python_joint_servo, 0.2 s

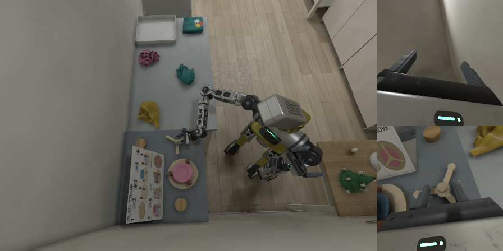R joints 45 66 -60 112 19 -81 -91, 499 -409 926, 59 -49 -64, -64 -77 0, 51. L joints 36 -14 -23 138 34 26 129, 222 179 1440, -19 31 93, 19 94 -28, 110. Torso joints 430. Base. Camera 691 -27 2233, -23 -30 -93, -75 66 -3
right.servo_j([0.778, 1.151, -1.054, 1.960, 0.331, -1.412, -1.587])
right.gripper.move(0.051)
left.servo_j([0.627, -0.237, -0.400, 2.414, 0.592, 0.458, 2.259])
left.gripper.move(0.110)
torso.move(0.430)
base.move(0.000, 0.000, 0.000)

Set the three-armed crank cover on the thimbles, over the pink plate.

right.servo_j([0.756, 1.134, -1.067, 1.909, 0.307, -1.365, -1.576])
